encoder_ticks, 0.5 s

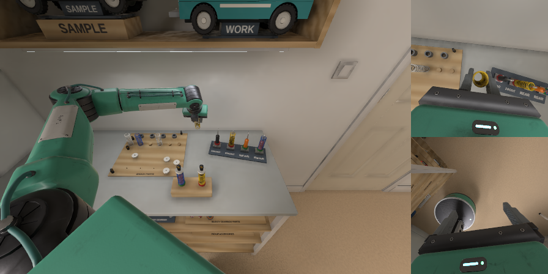R joints 12 78 -16 125 -102 93 -142, 413 -428 145, 0 0 -100, 0 -100 0, 110. L joints 91 61 -98 101 61 -72 -108, 671 416 195, 45 22 -87, 44 -90 0, 28. Torso joints 661. Base. Head 31 41. Camera 126 43 660, 64 38 -66, 51 -86 0
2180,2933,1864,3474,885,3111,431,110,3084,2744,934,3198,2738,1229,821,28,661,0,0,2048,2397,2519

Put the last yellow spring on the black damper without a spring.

2181,2935,1867,3476,888,3112,432,110,3101,2596,937,3121,2759,1203,850,0,659,0,0,2048,2395,2519
